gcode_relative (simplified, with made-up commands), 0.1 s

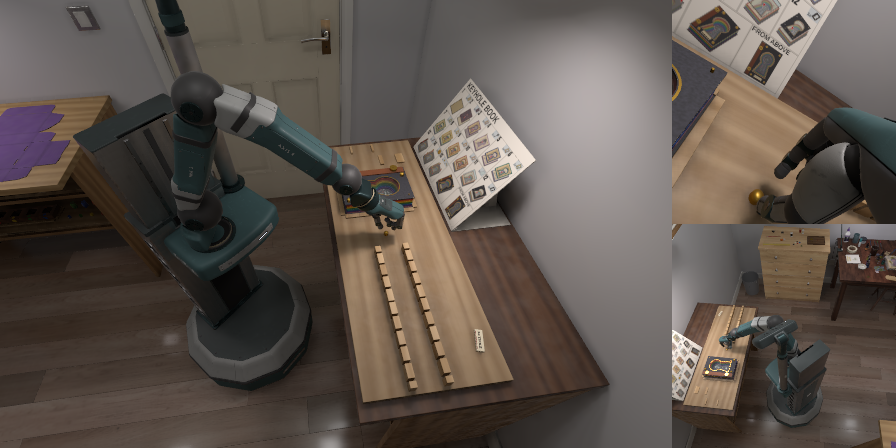R 458 329 61, -3 9 -100, 86 51 3, 12, tips 16 28 125, 16 65 125, 7 44 74. Base. Camera 730 -228 811, -41 49 -77, 78 63 -2

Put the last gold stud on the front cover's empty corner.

G91 G1 X0.6 Y0.6 Z0.9 A-0.9 B-0.8 C1.8 S11.3
